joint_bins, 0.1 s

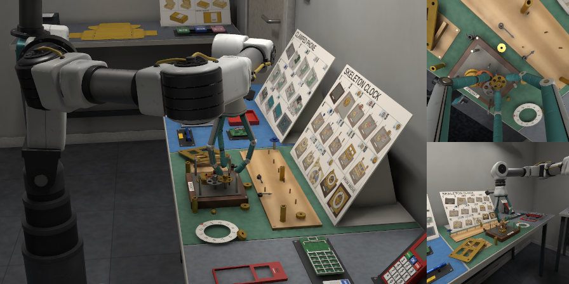R joints 107 51 -99 113 -84 87 -35, 455 -155 79, -1 0 -100, 12 -99 0, 38, tips 0 -25 200, 22 12 199, -22 13 199. Torso joints 261. Camera 178 -1413 683, 17 91 -38, 98 -19 -1

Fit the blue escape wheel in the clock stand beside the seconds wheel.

129 115 127 118 128 126 141 55 128 128 128 128 128 128 128 128 128 128
